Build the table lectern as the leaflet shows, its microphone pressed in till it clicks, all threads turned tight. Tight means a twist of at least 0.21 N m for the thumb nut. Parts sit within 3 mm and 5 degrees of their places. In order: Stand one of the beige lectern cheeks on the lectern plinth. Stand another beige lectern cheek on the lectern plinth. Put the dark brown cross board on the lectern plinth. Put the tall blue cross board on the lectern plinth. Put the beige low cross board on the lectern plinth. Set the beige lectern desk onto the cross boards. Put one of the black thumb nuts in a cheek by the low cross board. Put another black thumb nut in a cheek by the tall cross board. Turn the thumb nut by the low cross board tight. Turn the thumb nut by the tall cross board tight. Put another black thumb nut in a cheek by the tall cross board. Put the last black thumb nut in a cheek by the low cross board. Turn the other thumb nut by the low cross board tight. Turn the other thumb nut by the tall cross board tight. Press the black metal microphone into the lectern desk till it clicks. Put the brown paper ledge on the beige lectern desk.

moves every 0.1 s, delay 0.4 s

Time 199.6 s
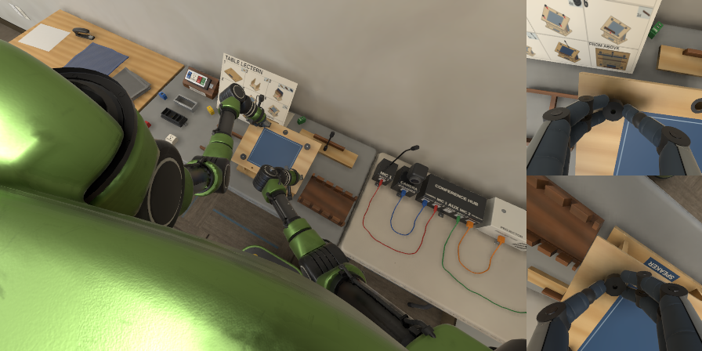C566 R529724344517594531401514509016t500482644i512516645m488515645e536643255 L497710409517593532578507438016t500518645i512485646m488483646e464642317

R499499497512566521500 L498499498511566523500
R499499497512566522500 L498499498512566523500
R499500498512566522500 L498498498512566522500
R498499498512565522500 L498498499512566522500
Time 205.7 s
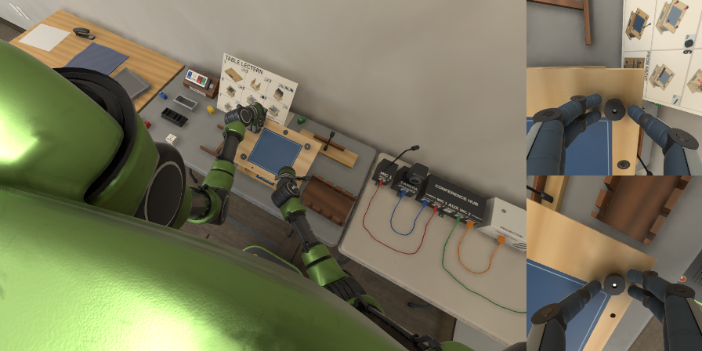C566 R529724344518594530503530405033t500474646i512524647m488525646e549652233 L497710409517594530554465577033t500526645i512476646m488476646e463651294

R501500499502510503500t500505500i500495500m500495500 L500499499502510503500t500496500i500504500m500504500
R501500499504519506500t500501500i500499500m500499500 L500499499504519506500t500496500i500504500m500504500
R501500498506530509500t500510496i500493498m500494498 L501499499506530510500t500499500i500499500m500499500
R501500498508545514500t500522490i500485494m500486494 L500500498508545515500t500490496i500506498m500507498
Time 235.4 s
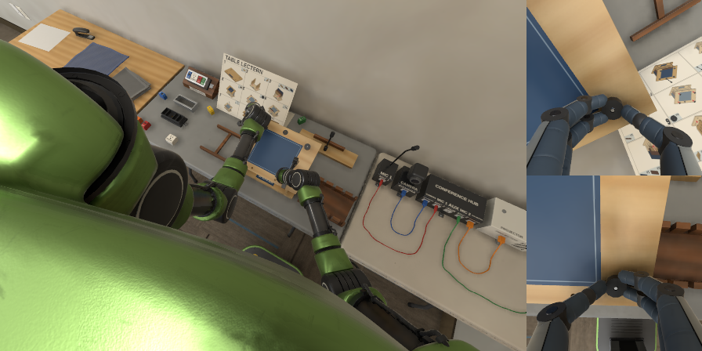C566 R528725345517594528592495461016t500482644i512514646m488518646e550651239 L497710409517594530456480588016t500517643i512482646m488486645e467650296

Rt500499500 Lt500500499m500499499
Rt500501500
Lt500499500
R500498499 L500497499
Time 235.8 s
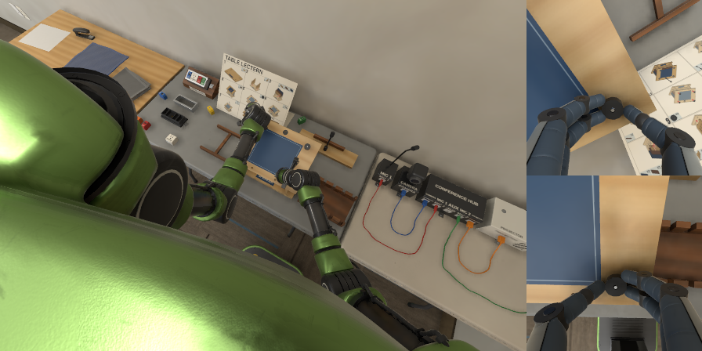C566 R528725345517594528592496460024t500479644i512518646m488521646e551651239 L497710410517594530457480588023t500521644i512479646m488482646e467650296

R499493496502502500500 L499493496501502500500
R499485494i500500499 L500486493501503500500
R503474494501503501500 L505476488500505500500m500501500
R510464497499505502500t500499500i500503500m500501500 L514469485498507501500t500501501i500499500m500498501
R523458506497508503500t500497501i500504501m500502500 L530468482496512501500t500503501i500498500m500496501
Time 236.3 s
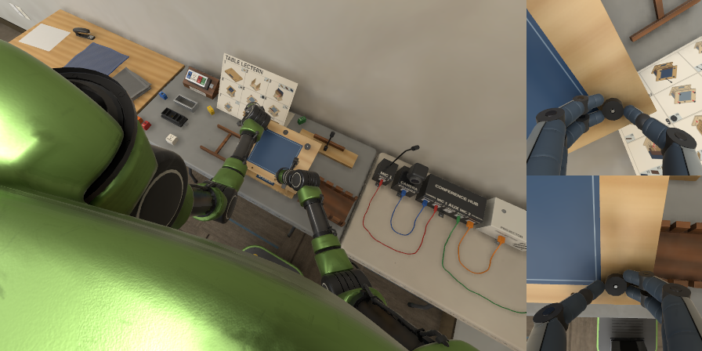C566 R529725345517594529592496460024t500479644i512520646m488522646e551651238 L497710410517594530457480588024t500520643i512478646m488481645e467650296

R535457513496511504500t500496501 L544470482494516501500t500504501m500496501
R542457518495513505500 L554472482493520501500t500504501m500497501
R545457520495514506500i500502501 L557473482493521501500i500499500m500498501
R546456520494514506500m500501500 L557474480493521501500
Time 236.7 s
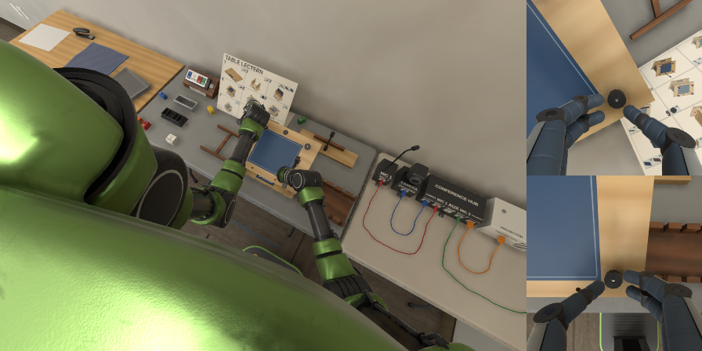C566 R530716344517594528590497456026t500479644i512521645m488522646e552652236 L499702406518594528463480591025t500521644i512478646m488480645e467651293

R546456520494514506500t500499500 L557473480493521501500m500499500
R545456520494514506500 L557474480493521501500
R545456520495514506500 L557473481493521501500
R545456520495514505500 L557474481493521501500
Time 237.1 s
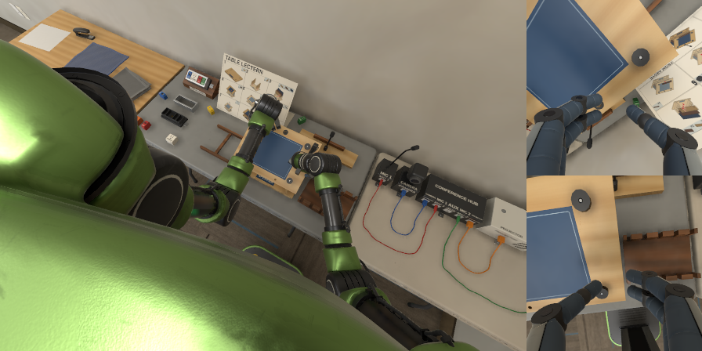C566 R544701350514597520582500443031t500476645i512524647m488524646e554650243 L517693400522596516485487598031t500525645i512476646m488477646e471649296

R545457520495514505500 L555475481493521501500
R545457520495514505500 L550477483493519501500
R544458519495513506500 L542481485494516500500
R539462517495512505500 L531485489496511500500
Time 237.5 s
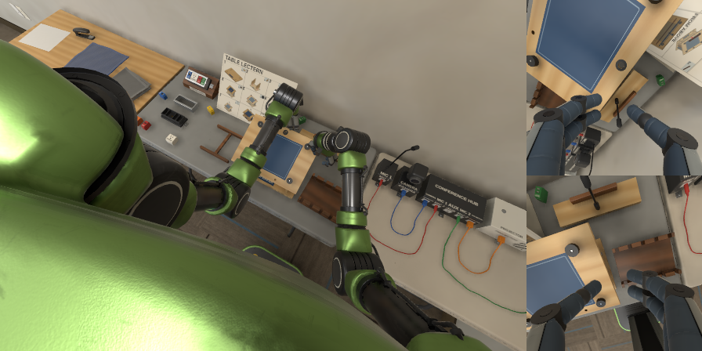C566 R560686357509599512571501430033t500475645i512524647m488524646e559646255 L537684393522598502510496599032t500525645i512476647m488476646e479646303

R533468514496510504500 L521489491497508500500
R524476510497508503500 L511494495
R516483506498505502500
R509490502499503501500 L500499498
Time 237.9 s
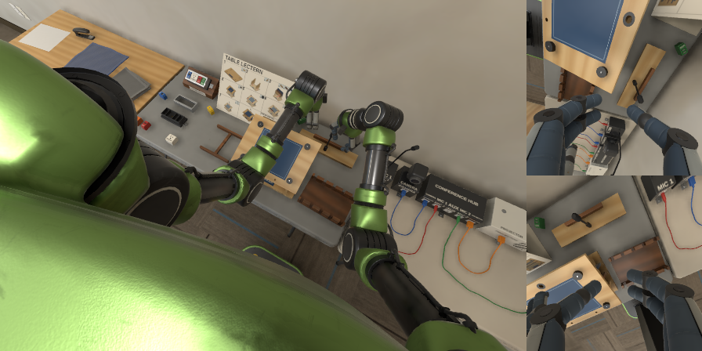C566 R575672364504600504559501419033t500475645i512524647m488524646e566638267 L554677387520597490531503595032t500525645i512476647m488476646e487641309

hold
hold
hold
hold
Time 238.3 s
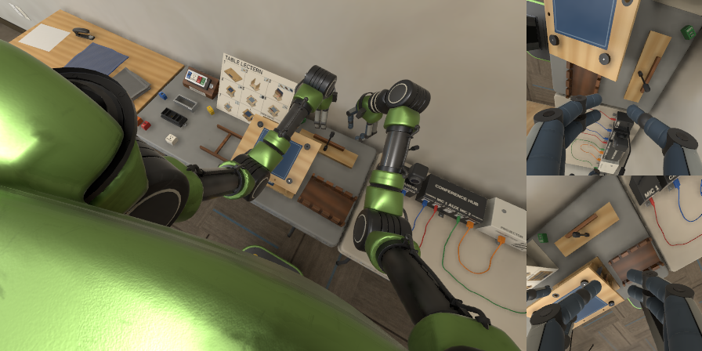C566 R583664368500600500551500414033t500475645i512524647m488524646e570634273 L558675386519597487536505593032t500525645i512476647m488476646e489640310

hold
R499500499
L499499500
hold
R499499499
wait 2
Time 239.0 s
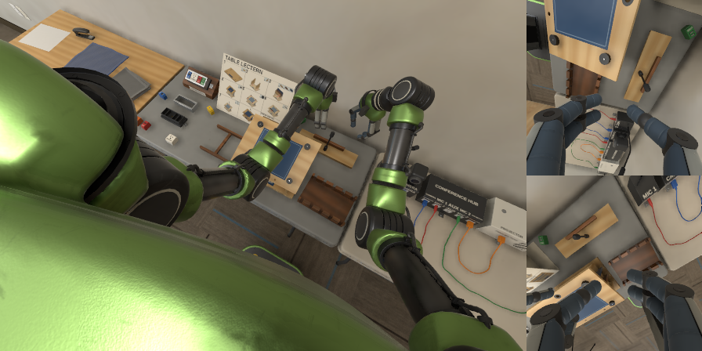C566 R584663368500600500551500414033t500475645i512524647m488524646e570633273 L558675386519597487536505593032t500525645i512476647m488476646e489640310

hold
B503502500
B512508500
L499500500 B524516500
B534523499
B541528499
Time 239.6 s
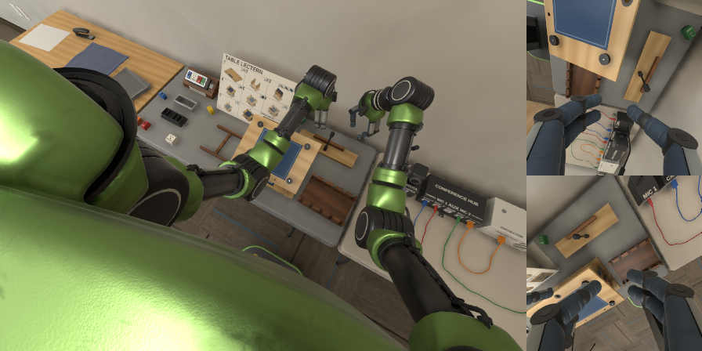C566 R584663368500600500551500414033t500475645i512524647m488524646e570633273 L558675386519597487536505593032t500525645i512476647m488476646e489640310

B543529500
B541528500
L499497495 B534523500
B525517499
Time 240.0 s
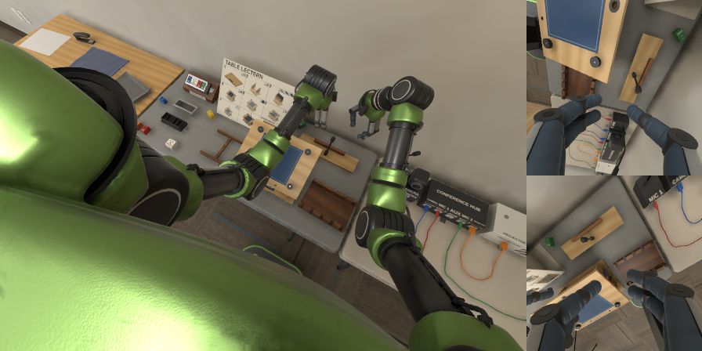C565 R584663370500600501551501414033t500475645i512524647m488525646e570633279 L558675388519597487536505593032t500525645i512476647m488476646e488640316

B513509499
hold
hold
hold
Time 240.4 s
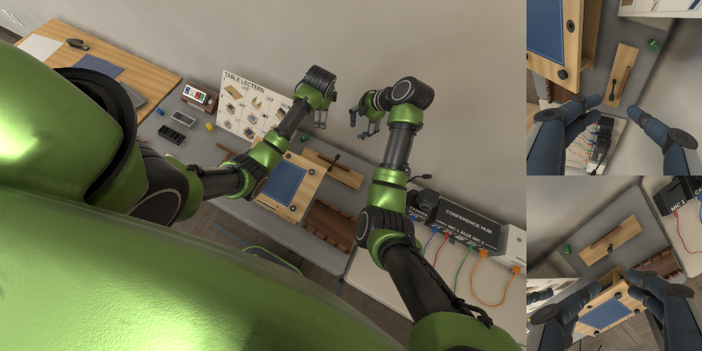C566 R584664366500600499551499414033t500475645i512524647m488525646e570634270 L558676384519597486536506593032t500525645i512476647m488476646e489640307

hold
hold
hold
hold
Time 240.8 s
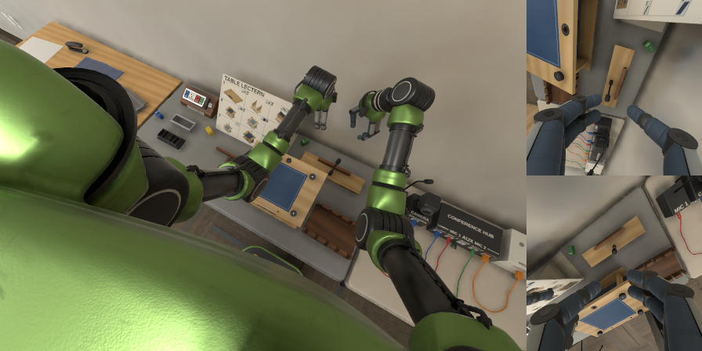C566 R584663367500600500551500414033t500475645i512524647m488525646e570634273 L558674385519597487536505593032t500525645i512476647m488476646e488640310

hold
hold
hold
hold
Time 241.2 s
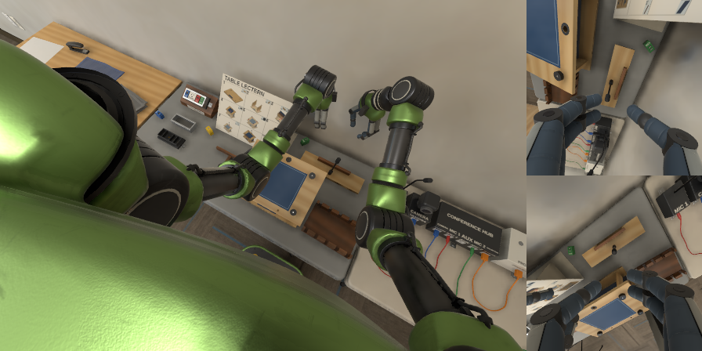C566 R584664368500600500551500414033t500475645i512524647m488525646e570633272 L558675386519597487536505593032t500525645i512476647m488476646e489640309

hold
hold
R499502499 L499502499
R499507498e501507501 L499507498e501507501
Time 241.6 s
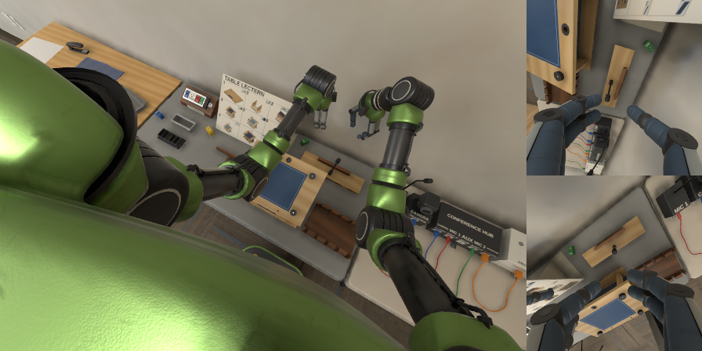C566 R584663368500600500551500414033t500475645i512524647m488525646e570633273 L558675386519597487536505593032t500525645i512476647m488476646e489640310

R499514498e501514502 L499514498e501515502
R500521498e501522502 L500521498e501522502
R500526499e501524502 L500526499e501524502
R500531499e501525500 L500531500e501525501
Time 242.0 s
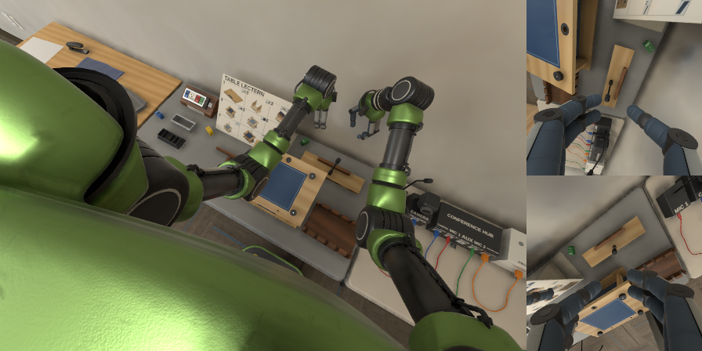C566 R584664368500600500551500414033t500475645i512524647m488525646e570634272 L558675386519597487536505593032t500525645i512476647m488476646e488640310

R500529499e500525501 L500529499e501525501
R499528499e500525501 L499528499e501525501
R499524499e501524502 L499524498e501525502
R499524498e501524502 L499524499e501525502
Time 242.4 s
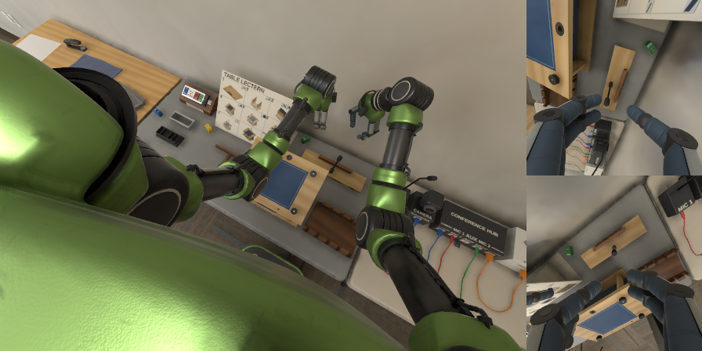C566 R584664368500600500551500414033t500475645i512524647m488525646e570635273 L558676386519597487536505593032t500525645i512476647m488476646e488641310

R500524499e501525502 L500525499e501525502
R500526499e501525502 L500526499e501525502
R500526499e501525501 L500526499e501525502
R500524499e501524502 L500524499e501524502
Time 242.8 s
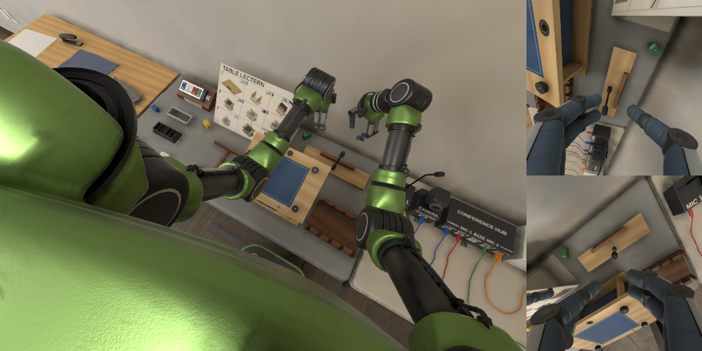C566 R584665368500600500551500414033t500475645i512524647m488525646e570635272 L558677386519597487536505593032t500525645i512476647m488476646e488641310

R500524499e501524502 L500524499e501524502
R499525499e501524502 L499524499e501524502
R499525498e501524501 L499524499e501524502
R499524498e501524501 L499524499e501524501
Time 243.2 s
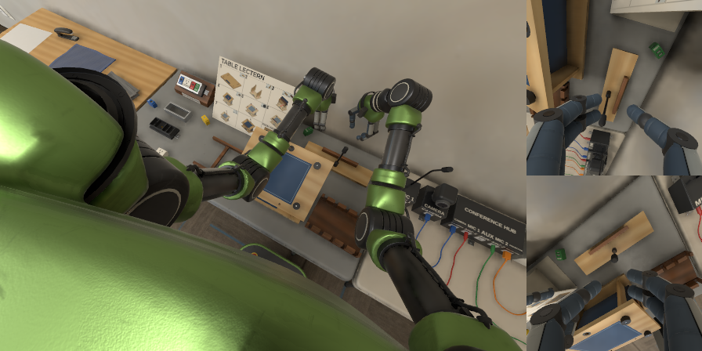C566 R584665368500600500551500414033t500475645i512524647m488525646e570635272 L558677386519597487536505593032t500525645i512476647m488476646e488641310

R500524499e501524501 L500524499e501524501
R500524499e501524502 L500524499e501524502
R500523499e501524502 L500523499e501524502
R500518499e501523503 L500519499e502524502
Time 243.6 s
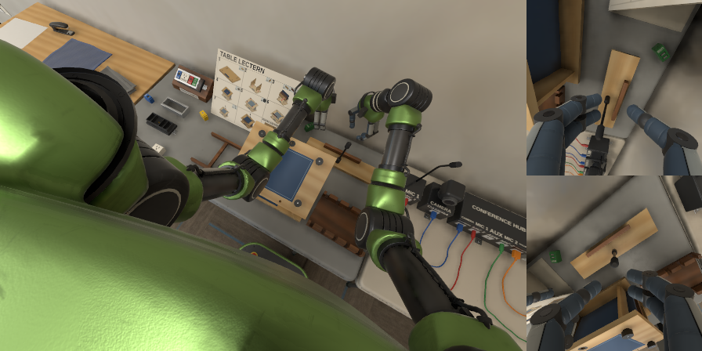C566 R584665368500600500551500414033t500475645i512524647m488525646e570635272 L558677386519597487536505593032t500525645i512476647m488476646e488641310

R500512499e501518503 L500513499e502518502
R499506499
hold
hold
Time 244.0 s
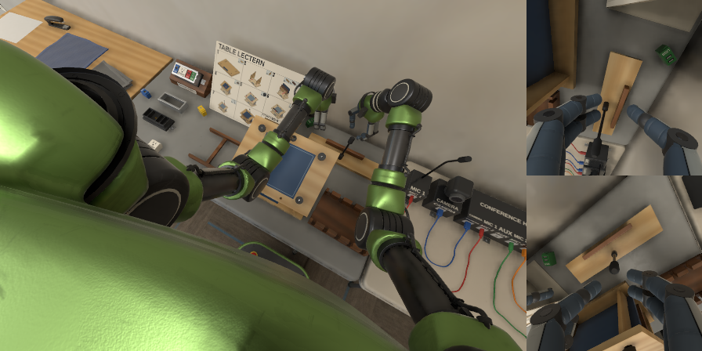C566 R584665368500600500551500414033t500475645i512524647m488525646e570635273 L558676386519597487536505593032t500525645i512476647m488476646e488641310

hold
R500500499
L499500499
R500501499
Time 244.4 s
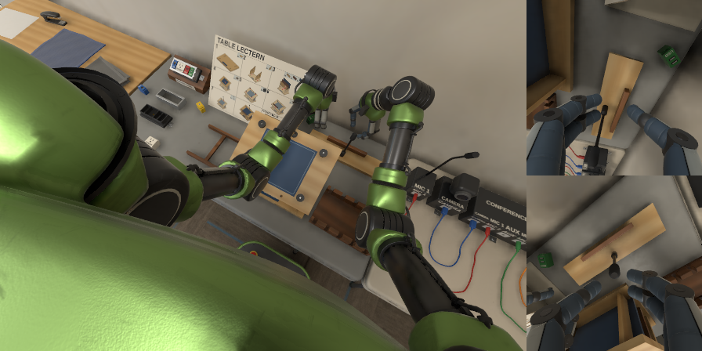C566 R584663368500600500551500414033t500475645i512524647m488525646e570633273 L558675386519597487536505593032t500525645i512476647m488476646e489640310

R500504499
R501509500
R501514500
R501517500
R501519500
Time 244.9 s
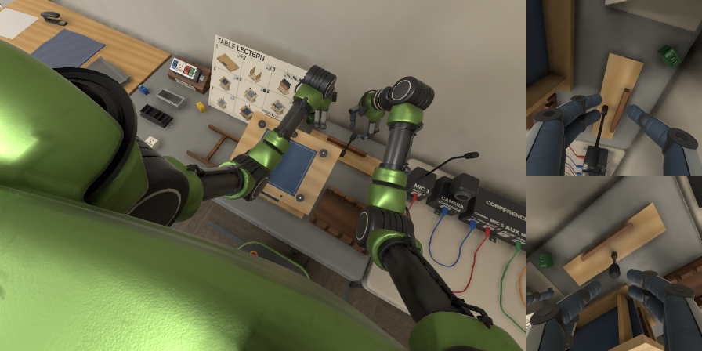C566 R584663368500600500551500414033t500475645i512524647m488525646e570633273 L558675386519597487536505593032t500525645i512476647m488476646e489640310

R501518500
R500516499
R499513499
R499508499
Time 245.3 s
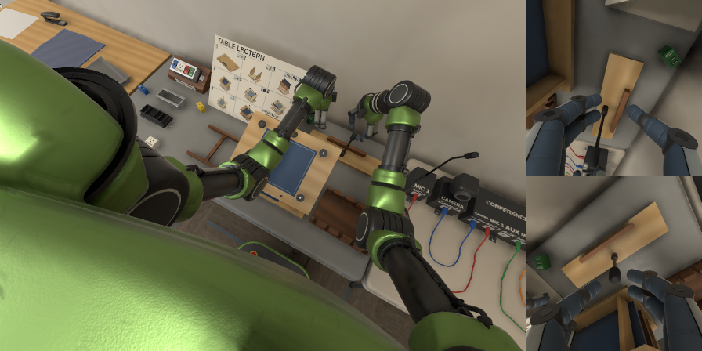C566 R584669368500600500551500414033t500475645i512524647m488525646e570634272 L558675386519597487536505593032t500525645i512476647m488476646e489640310

hold
hold
hold
R500499499t500504500i500494499m500496500
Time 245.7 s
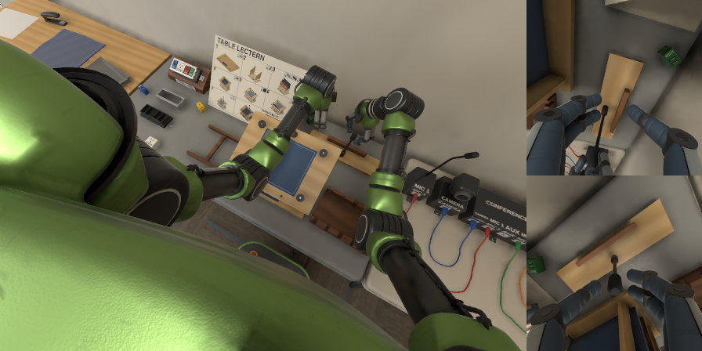C566 R584674368500600500551500414033t500475645i512524647m488525646e570635271 L558675386519597487536505593032t500525645i512476647m488476646e489640310

Rt500511500i500487499m500489500 Lt500492498i500506498m500506498
Ri500488500m500489501 Lt500498500i500502500m500502500
Rt500505500i500497500m500495500 Lt500490497i500509498m500508498
Rt500510496i500492497m500492497 Lt500502501i500499501m500498501
Rt500523489i500482492m500482492 Lm500498501
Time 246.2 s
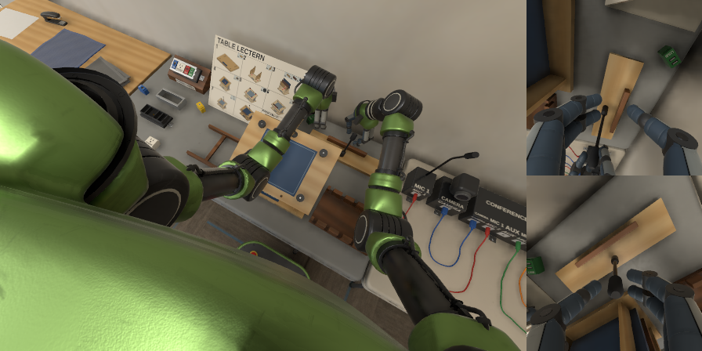C566 R584675369500600500551500414028t500477645i512522647m488523646e570635271 L558675386519597487536505593032t500525645i512476646m488476646e489640310

Rt500530482i500475488m500475488 Lt500505502
Rm500475488
R500498499t500527484
R499493499t500524487i500480491m500477489
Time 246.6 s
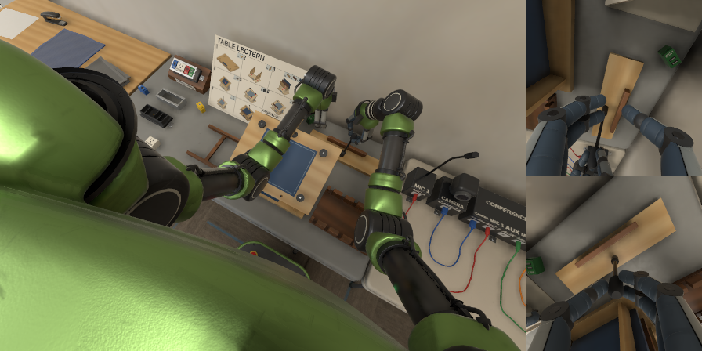C566 R584675369500600500551500414010t500486644i512512645m488514646e570635271 L558675386519597487536505593022t500519644i512481646m488480646e489640310

R499487499t500521489i500482492m500479491
R499479499
R499473496 L501500499
R497468485t500523488i500481491m500478490 L506502497500501500500
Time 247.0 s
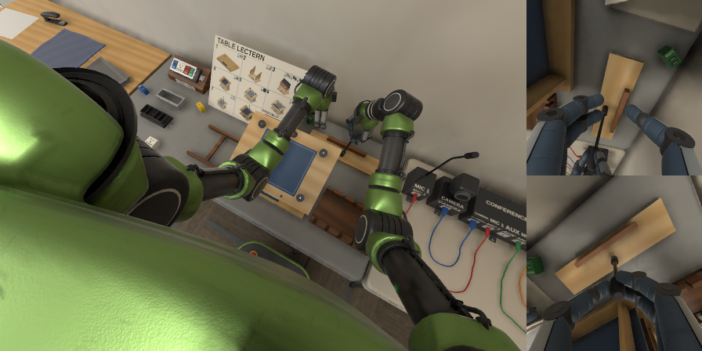C566 R584674368500600500551500414006t500489643i512511645m488514646e570635271 L558675386519597487536505593028t500523645i512478646m488478647e489640310

R495467472t500526485i500478489m500475487 L513505495500502500500
R492467458t500529482i500475487m500472485 L522510493500504500500
R490467448t500530481i500474486 L532513491500505500500
R489466442m500471484 L541518489500507500500
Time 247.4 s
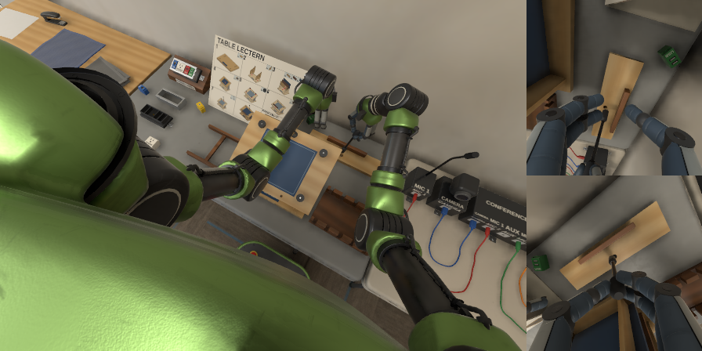C566 R584666367500600500551500414007t500488643i512511645m488514646e570634271 L558675386519597487536505593028t500523645i512478646m488478647e489640310

R489467442 L549522487501508500500
R489470447 L552525486501508500500
R490474454 L550527486501508500500
R492480465 L540529488500506499500
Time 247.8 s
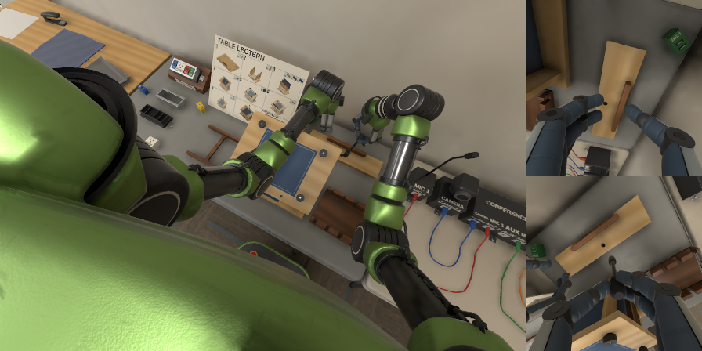C566 R581655351500600501551501414006t500489643i512510645m488513646e568641263 L568680383518597485542506591028t500523645i512478646m488478647e494637311

R495486475 L528529491500505499500
R497492486 L515526495
L506520498
L501511499
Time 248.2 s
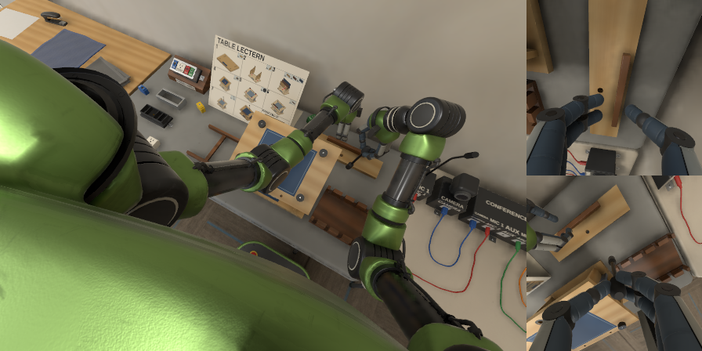C566 R578645335500600501551501414006t500489643i512510645m488513646e566644256 L585689379516597484550506586028t500523645i512478646m488478647e504630314

hold
hold
hold
L499500499
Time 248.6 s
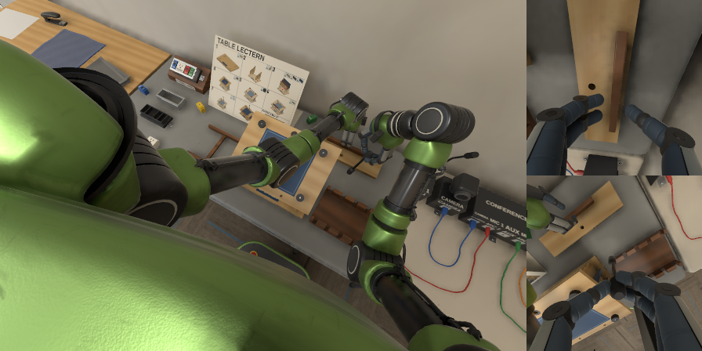C566 R577643332500600500551500414006t500489643i512510645m488513646e566645255 L589697378516597483552506585028t500523645i512478646m488478647e507627315

L499504500
L499509500
L500513500
L500515500
L500514500
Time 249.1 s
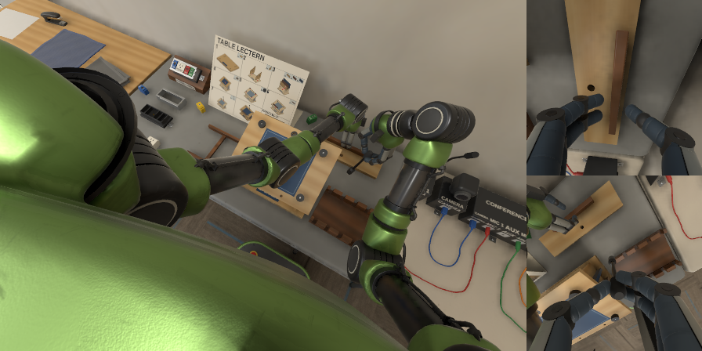C566 R577643332500600500551500414006t500489643i512510645m488513646e566645255 L589698378516597484552505585028t500523645i512478646m488478647e507627315

L499512499
L498507499
hold
hold
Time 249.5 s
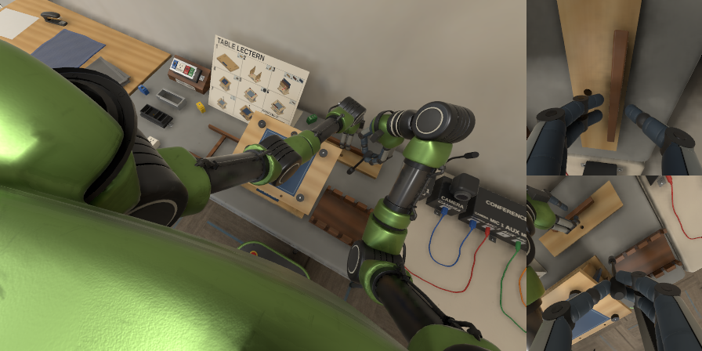C566 R577643332500600500551500414006t500489643i512510645m488513646e566645255 L590703378516597484552506585028t500523645i512478646m488478647e509625317

Rt500529482i500474485 L499499499
hold
Lt500496500i500504500m500504500
Lt500495500i500505500m500505500
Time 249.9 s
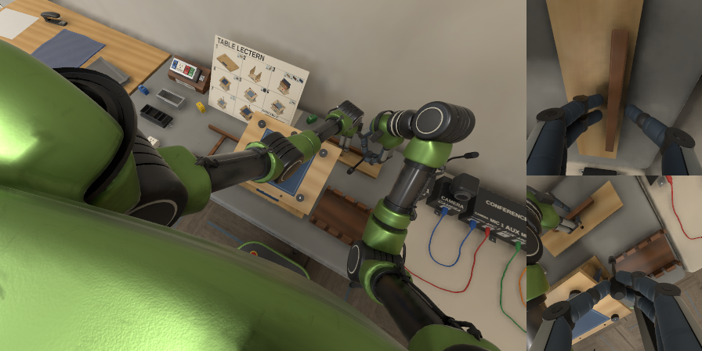C566 R577643332500600500551500414006t500489643i512510645m488513646e566645255 L590705378516597484552506585028t500523645i512478646m488478647e509624317

Li500505500m500505500
Lt500495500i500505500m500505500
Lt500495500i500505500m500505500
Lt500495500i500505500m500505500
Lt500495500i500505500m500505500
